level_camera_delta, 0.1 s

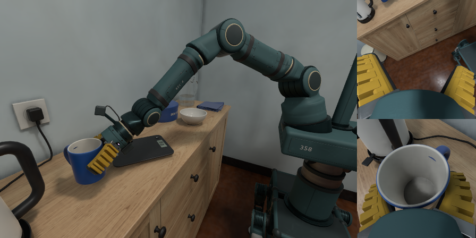R -227 263 374, -70 52 -49, -57 0 82, 72. L 451 62 130, -65 62 45, 74 39 55, 87. Camera 360, 1 36 93, 100 -3 0

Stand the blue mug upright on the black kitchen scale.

R514492537500501500490 L500500500500500500501
